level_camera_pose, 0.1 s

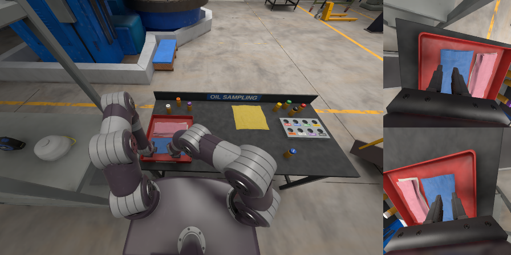R -88 794 361, 0 93 37, -4 37 -93, 24. L -267 795 367, -11 92 37, 9 -36 93, 24. Base. Camera 879, 0 82 57, 100 0 0
R478698340500593537496537407024 L433699342489592537509464593024 B500500500

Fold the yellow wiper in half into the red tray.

R478696340500594535496535406024 L433697342489593535508466594024
